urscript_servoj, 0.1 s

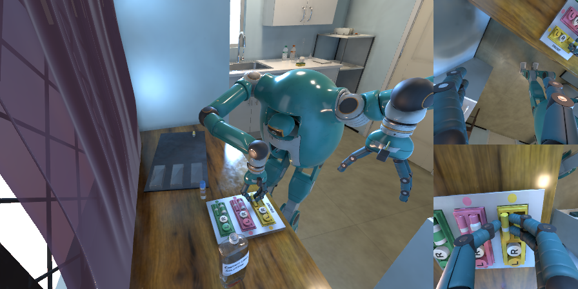R joints 95 22 -76 92 -105 87 119, 409 72 43, 0 0 -100, -87 49 0, 12, tips 0 -17 146, 12 13 145, -12 13 145. L joints 56 123 -24 120 -58 87 -61, 341 398 303, 0 0 -100, 0 -100 0, 126, tips 0 75 145, 12 -74 147, -12 -74 147. Torso joints 430. Base. Camera 935 433 689, -57 -63 -53, -73 68 -2
servoj([1.6497, 0.3789, -1.3267, 1.6113, -1.8258, 1.5182, 2.0819]) # right
rq_move(230) # right
set_thumb([0.000, -0.017, 0.146]) # right
set_index([0.012, 0.013, 0.145]) # right
set_middle([-0.012, 0.013, 0.145]) # right
servoj([0.9735, 2.1543, -0.4212, 2.1001, -1.0072, 1.5178, -1.0674]) # left
rq_move(0) # left
set_thumb([0.000, 0.075, 0.145]) # left
set_index([0.012, -0.074, 0.147]) # left
set_middle([-0.012, -0.074, 0.147]) # left
set_torso([0.430])
set_base([0.000, 0.000, 0.0000])

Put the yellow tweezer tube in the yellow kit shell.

servoj([1.6492, 0.3780, -1.3278, 1.6114, -1.8267, 1.5175, 2.0824]) # right
rq_move(224) # right
set_index([0.012, 0.014, 0.146]) # right
set_middle([-0.012, 0.015, 0.146]) # right
